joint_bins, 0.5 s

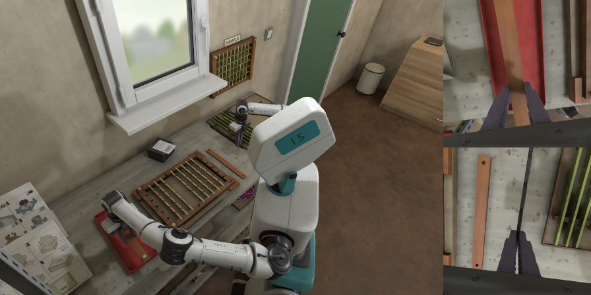R joints 83 100 -77 114 -86 95 44, 313 -493 97, 0 1 -100, -50 -87 -1, 5. L joints 109 16 -125 48 -57 81 -6, 620 208 111, 0 0 -100, -50 -87 0, 29. Torso joints 314. Base. Camera 136 623 1147, 17 -70 -69, -96 -26 2

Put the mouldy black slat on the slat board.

127 150 123 68 124 125 47 1 128 128 128 128 128 127 128 1 129 128 128 128
